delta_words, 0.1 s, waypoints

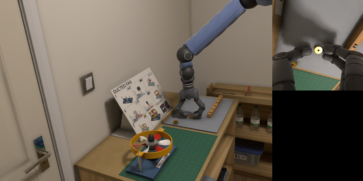R 248 684 1332, 6 100 -1, 98 -6 -17, 30, tips 0 -27 159, 15 26 160, -15 25 160. Base. Camera 705, -3 35 94, 100 10 0

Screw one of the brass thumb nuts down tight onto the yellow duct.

R right 1 down 7 tipaway 0 open 1t500500500i500499499m500500499 B500500500
